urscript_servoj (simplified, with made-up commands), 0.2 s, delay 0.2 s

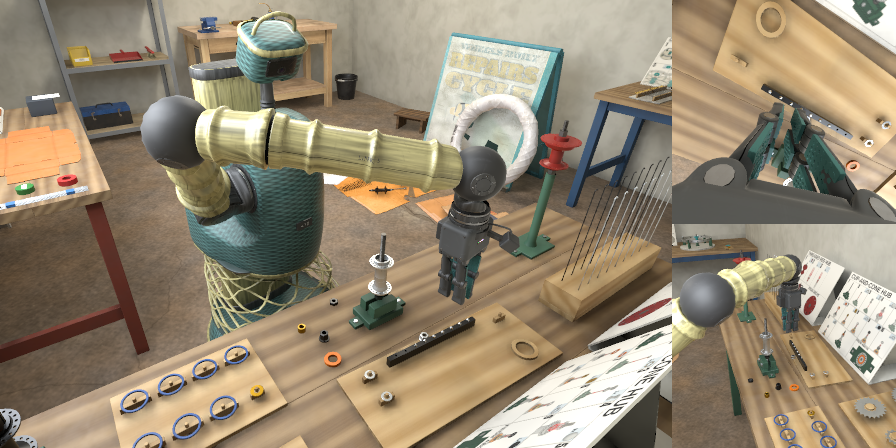R joints 136 25 53 87 -49 -81 44, 786 -100 116, 1 0 -100, 2 -100 0, 13. Torso joints 275. Base. Camera 1082 -671 622, -63 57 -52, 67 74 0
servoj([2.3679, 0.4384, 0.9192, 1.5130, -0.8505, -1.4168, 0.7601])
rq_move(225)
set_torso([0.275])
set_base([0.000, 0.000, 0.0000])

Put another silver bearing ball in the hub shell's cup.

servoj([2.2540, 0.3852, 0.9612, 1.4546, -0.9139, -1.3729, 0.5113])
set_torso([0.274])
set_base([0.000, 0.000, 0.0003])
